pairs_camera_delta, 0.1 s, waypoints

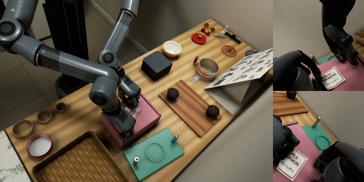R -60 134 782, -26 43 87, 82 57 -4, 26, tips 17 26 124, 25 68 124, 6 68 124, -14 68 121. L -26 66 838, 8 79 60, -81 -30 50, 0, tips 16 -40 106, 24 -50 109, 6 -45 63, -14 -43 56. Base. Camera 819, 13 -55 -82

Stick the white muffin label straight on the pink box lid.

R: position x=-5 y=+9 z=+17 rotation rx=+1.7 ry=-1.2 rz=+0.8 grip=+11 thumb thumb_x=+0 thumb_y=-1 thumb_z=+0 index index_x=+1 index_y=+8 index_z=+1 middle middle_x=+0 middle_y=+14 middle_z=+4 ring ring_x=+0 ring_y=+2 ring_z=+1 | L: position x=+8 y=+6 z=-5 rotation rx=+0.1 ry=+3.6 rz=+4.9 thumb thumb_x=+3 thumb_y=-10 thumb_z=-6 index index_x=-1 index_y=+12 index_z=-10 middle middle_x=+0 middle_y=+0 middle_z=+0 ring ring_x=+0 ring_y=+0 ring_z=+0 | base forward=+0 left=+0 turn_left=+0.0
